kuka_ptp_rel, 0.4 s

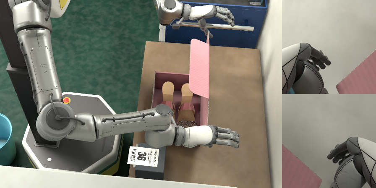R joints 24 63 -40 92 144 22 -63, 727 -430 1053, 69 17 -71, 72 -11 68, 91, tips 10 -2 134, 25 105 135, 6 104 135, -11 105 131. L joints 38 34 -73 89 -41 -63 117, 709 95 1053, 70 -12 -71, -72 -16 -68, 90, tips 10 2 134, 25 -105 136, 7 -104 136, -11 -105 131. Torso joints 945. Base. Camera 554 -1181 2315, -8 58 -81, 99 13 0

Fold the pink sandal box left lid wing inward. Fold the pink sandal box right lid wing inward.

R: PTP_REL {A1 -3.47, A2 2.05, A3 0.05, A4 7.38, A5 1.00, A6 5.37, A7 -1.14}
R: GRIP(90.9)
L: PTP_REL {A1 -1.42, A2 -0.89, A3 -1.41, A4 3.75, A5 -1.02, A6 -3.82, A7 -1.64}
L: GRIP(90.3)
